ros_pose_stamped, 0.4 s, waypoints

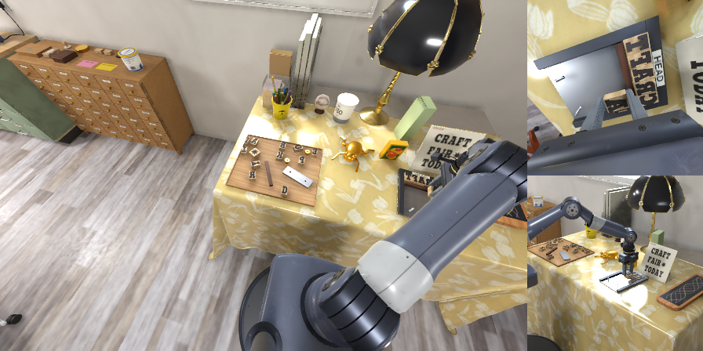R 567 -374 68, 1 0 -100, 99 -12 0, 41. Base. Camera 10 171 751, 54 15 -83, 26 -96 0
pose: {position: {x: 0.5674, y: -0.3742, z: 0.0679}, orientation: {x: -0.749, y: -0.662, z: -0.004, w: 0.000}}
gripper: {position: 0.0410}
base: {forward: 0.0000, left: 0.0000, turn_left: 0.000}

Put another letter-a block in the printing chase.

pose: {position: {x: 0.5679, y: -0.3731, z: 0.0470}, orientation: {x: -0.749, y: -0.662, z: -0.004, w: 0.000}}
gripper: {position: 0.0349}
base: {forward: 0.0000, left: 0.0001, turn_left: 0.000}
